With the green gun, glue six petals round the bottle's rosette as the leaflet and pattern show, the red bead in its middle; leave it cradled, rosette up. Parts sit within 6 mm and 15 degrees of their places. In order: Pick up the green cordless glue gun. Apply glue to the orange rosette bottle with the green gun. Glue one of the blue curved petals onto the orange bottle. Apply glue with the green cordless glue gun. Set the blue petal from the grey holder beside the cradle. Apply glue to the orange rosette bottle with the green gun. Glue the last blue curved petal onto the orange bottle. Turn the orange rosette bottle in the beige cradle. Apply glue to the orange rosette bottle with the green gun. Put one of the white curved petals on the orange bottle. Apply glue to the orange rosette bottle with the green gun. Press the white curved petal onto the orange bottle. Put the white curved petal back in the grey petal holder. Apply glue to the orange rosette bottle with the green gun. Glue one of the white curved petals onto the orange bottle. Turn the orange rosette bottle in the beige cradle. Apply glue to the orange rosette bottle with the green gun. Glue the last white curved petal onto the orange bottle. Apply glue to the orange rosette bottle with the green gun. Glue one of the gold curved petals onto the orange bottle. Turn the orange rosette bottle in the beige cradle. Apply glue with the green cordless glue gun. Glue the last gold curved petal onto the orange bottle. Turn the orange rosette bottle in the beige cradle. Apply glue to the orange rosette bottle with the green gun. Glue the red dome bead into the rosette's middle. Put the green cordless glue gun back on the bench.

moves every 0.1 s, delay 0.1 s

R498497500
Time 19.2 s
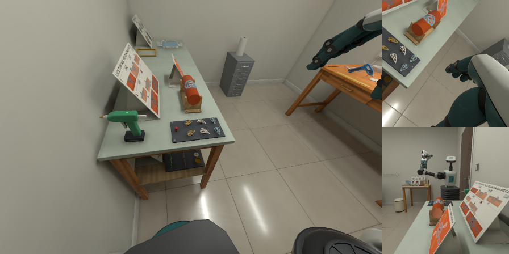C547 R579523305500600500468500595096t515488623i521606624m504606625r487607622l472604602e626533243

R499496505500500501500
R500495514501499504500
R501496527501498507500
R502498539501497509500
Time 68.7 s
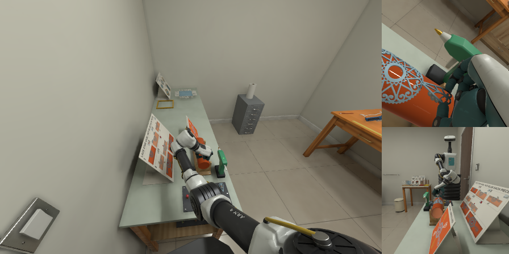C538 R525660373504600500600496509011t517528606i517565608m506543569r490541561l478540555e516615293

R499498499
hold
hold
hold
R500498498
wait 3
R499499497502500501500
R499500496503501502500
R499502494505501503500
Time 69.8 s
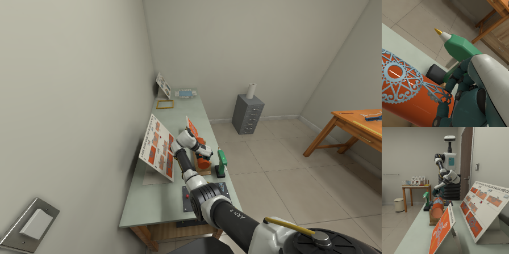C538 R525660373503600500600497509011t517528606i517565608m506543569r490541561l478540555e516616292

R499503495506501503500
R499504495504500503500
hold
R499500499
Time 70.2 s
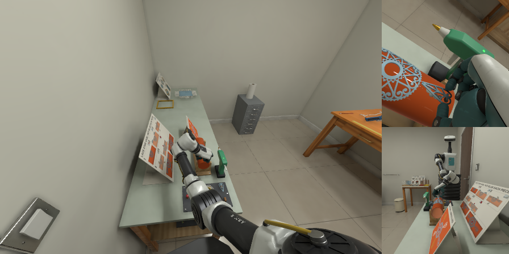C538 R524661372499600507600500508011t517528606i517565608m506543569r490541561l478540555e517619288

hold
hold
hold
hold
hold
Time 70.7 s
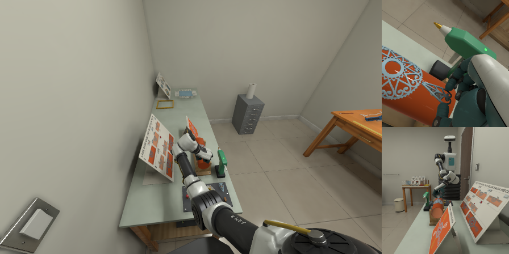C538 R524662372499600507600501508011t517528606i517565608m506543569r490541561l478540555e517620288

R500499498
R500500499
R500500499
Ri500499500
Rt500499500i500501500
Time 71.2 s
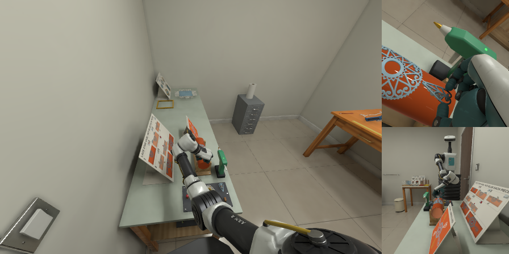C538 R524662372499600507600501508011t517528606i518564608m506543569r490541561l478540555e517620288

Rt500497500i500503500
hold
Ri500503500
R499497499t500505501i500495500m500500506r500499506l501499505
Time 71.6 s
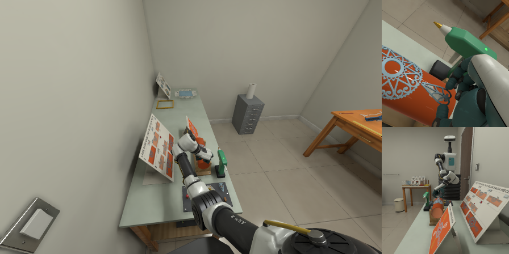C538 R524662372499600507600501508014t517526606i517567608m506543569r490541561l478540555e517620288

Rt500505501
R499496499
Rt500499499i500498499
Rt500501498i500497498m500500498r500501498l500500498
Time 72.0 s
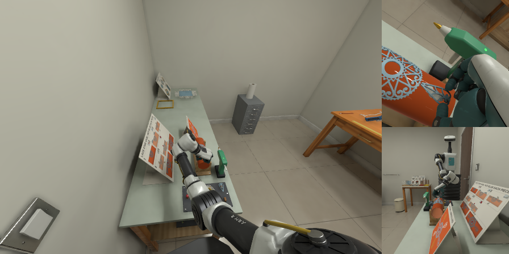C538 R524662372499600507600501508011t517528607i517565609m506543574r490540566l479539560e517620288

R499499498m500500497r500500497
R499500498t500503499m500500497l500500497
Rm500500497r500500497
R500500499t500502499m500500497l500501498
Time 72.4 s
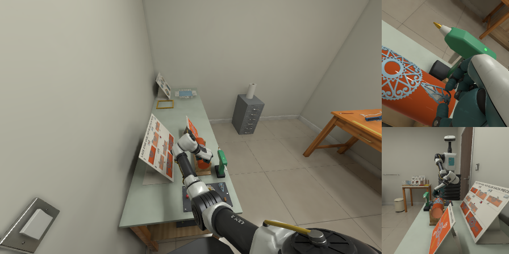C538 R524662372499600507600501508011t517528606i517565608m506543571r490540564l479539558e517620288

hold
Ri501496499r500501498l500501499
R499500499
hold
hold
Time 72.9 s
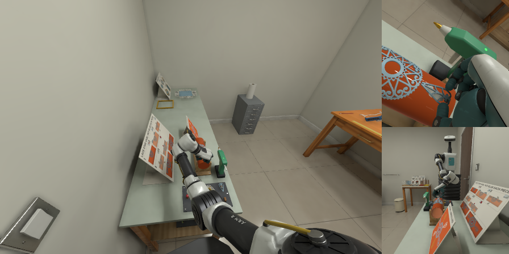C538 R524662372499600507600501508011t517528606i518565608m506543569r490541560l478540555e517620288

hold
hold
hold
R499499499
hold
hold
R499500499
hold
hold
R499499499
hold
hold
R499500499
hold
hold
R499498499
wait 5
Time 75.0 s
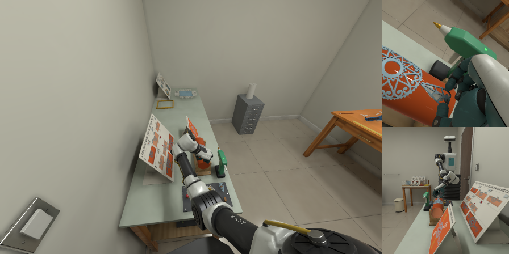C538 R524662372499600507600501508011t517528607i518565608m506543569r490541560l478540555e517620288

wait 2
Rt500501500i500497499
Rt500501500i500499500
Rt500499500i500501500
Rt500496501i500504500
Rt500494500i500505500
Rt500496500i500505500m500500501r500500501l500500501
Rm500500503r500500502l500500502
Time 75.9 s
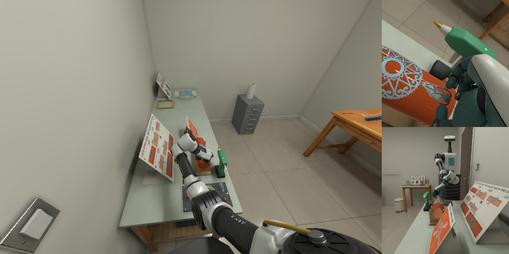C538 R524662372499600507600501508017t517524607i518569608m506543569r490541560l478540555e517620288

Ri499501500m500500504
Rm500500504r500500502l500500502
Rr500500502
Ri500500499
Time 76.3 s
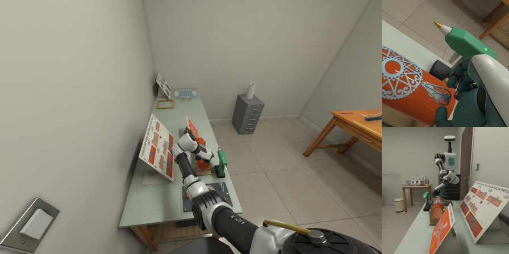C538 R524662372499600507600501508019t517523607i517571608m506543573r490541563l478540558e517620288

R500496499r499500502
R500493499m500500501l501499501
R500486499
R500480499r500499501
R499479499
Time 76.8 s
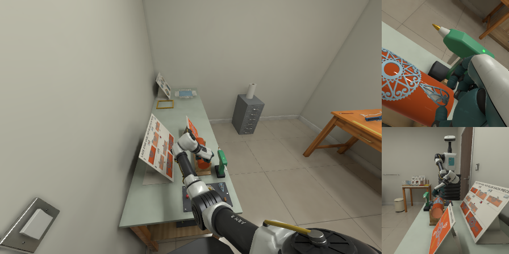C538 R524660372499600507600501508019t517523607i517571607m506543574r490541565l479539559e517619288

R499483498
R499490498
hold
hold
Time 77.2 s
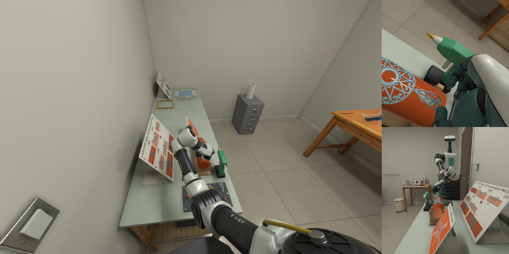C538 R524654372499600507600501508019t517523607i517571607m506543574r490540566l479539559e516619289

Ri500500501
R500498499t500498504i499504507m500500505r500500502
Rt500488514i500515516m499503522r500499515l501497506
Rt500476517i501528516m498525543r499510540l500502529
Rt498471511i503526508m498558543r497548553l496527547
Rt499478503i505514501m499559526r498561539l493558538
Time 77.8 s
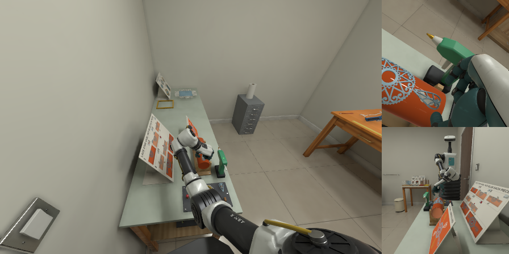C538 R524654372499600507600501508041t517511620i516588624m505547599r490539584l479536569e516619289

Rt498489499i504507499m500532507r499554514l492562513
Rt499495499m500514500l496539495
Rr500511498l500513495
Rl500505497
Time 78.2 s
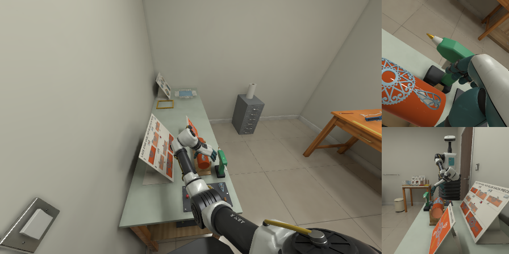C538 R524654372499600507600501508096t515490623i521605624m504602626r488603623l472600605e516619289

Rt500499500
R500496500t500511501i500494501m500493499r500493500l500496502
R506489504502500501500t500514501i500488501m500488499r500488500l500495503
R514479509503498503500i500488501m500489500r500489500l500495503
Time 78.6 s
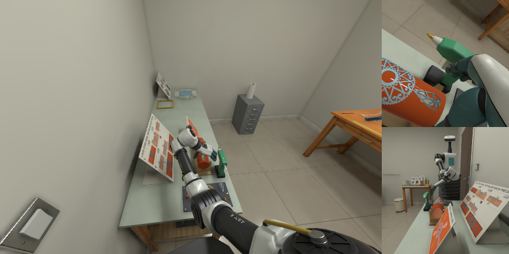C538 R524654372499600507600501508096t515489623i521604625m504605626r487605622l472601604e516619289

R528467515505494507500t500500501i500499500m500501500r500495500l500498501
R538463518504489512500t500499499i500501500m500502500r500497500l500497501
R543469515501481517500t500497498i500498500m500496500r500497500l500498501
R541478511499475519500t500501499m500495500
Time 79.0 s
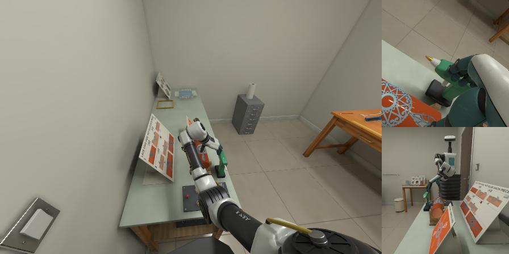C538 R534643377489599512598509516084t515498625i521596626m504598625r488594622l472595607e526619292

R537487506498471520500t500503499m500495500
R532493502497470519500t500503500m500499500
R529499500497470519500m500499500
R526504500501471520500m500499500
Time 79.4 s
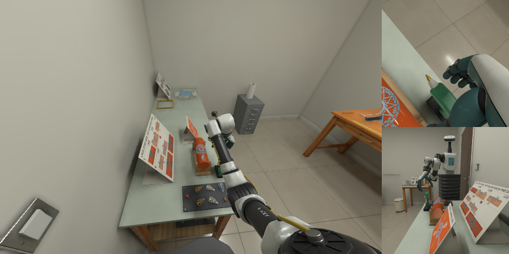C538 R548638380461592499580534549076t515501624i521592626m504592625r488592622l472593608e552619295

R525508500504473522500
R522513497508474524500
R520515494511475526500
R517517490515479526500
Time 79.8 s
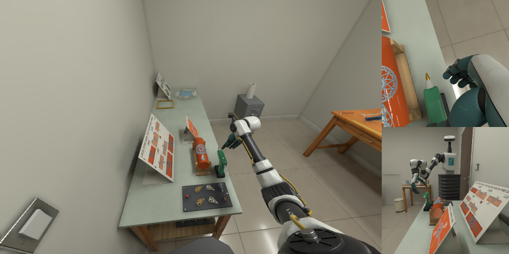C538 R557641380440578483543549576075t515502624i521592626m504591625r488592622l472593608e581611290

R515517487518484525500
R513518485520488524500
R509520483521495522500
R505522482522502521500
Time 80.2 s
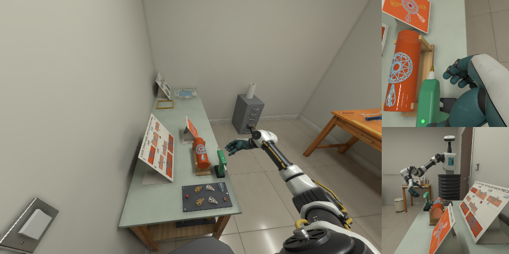C538 R562647375422559480505538592075t515502624i521592626m504591625r488592622l472593608e597604280

R502526482521507519500
R500529484519510515500
R497529487514509511500
R496523492508506507500
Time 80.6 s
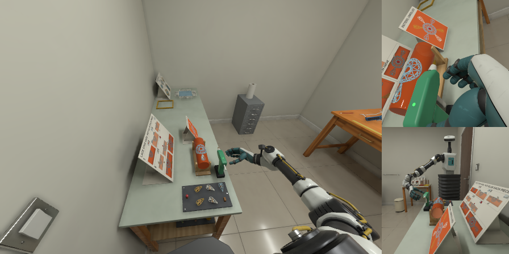C538 R562656370409541499504510599075t515502624i521592626m504591625r488592622l472593608e602604271

R497514496504503503500
R498506499501501501500
hold
hold
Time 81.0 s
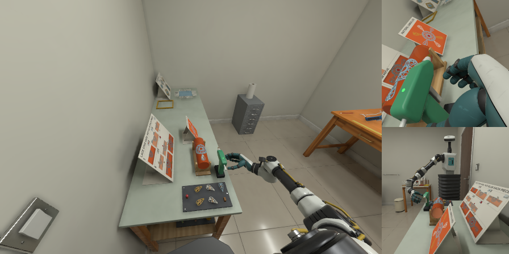C538 R562663368406534507509503600075t515502624i521592626m504591625r488592622l472593608e599609270

hold
R496499500500501500500
R493500500
R488501500500502500500
